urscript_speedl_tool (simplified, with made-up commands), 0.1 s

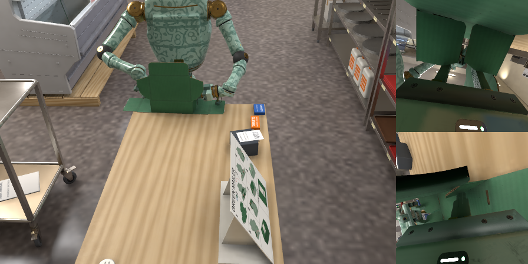R -262 1135 1868, 53 72 -46, -77 63 10, 0. L -82 1094 1888, -98 17 13, -13 -1 -99, 47. Base. Camera 1176, -2 58 81, 100 4 0

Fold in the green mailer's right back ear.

right: speedl(in_tool([0.005, 0.000, 0.000, 0.00, 0.00, 0.00]), a=5)
right: rq_move(255)
left: speedl(in_tool([0.000, 0.000, 0.000, 0.00, 0.00, 0.00]), a=5)
left: rq_move(143)
set_base([0.000, 0.000, 0.00])
